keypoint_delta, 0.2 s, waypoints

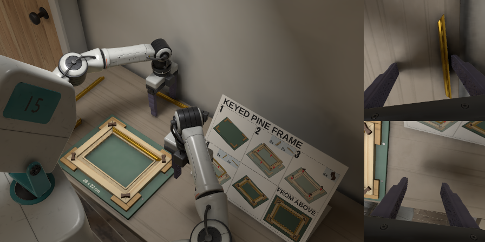R 9 1052 698, 0 100 0, 79 0 -61, 64. L -80 1201 1142, 0 100 0, 59 0 81, 103. Base. Camera 2071, -1 75 66, 100 1 0

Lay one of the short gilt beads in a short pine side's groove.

L500500500476500467523500532 B500500500
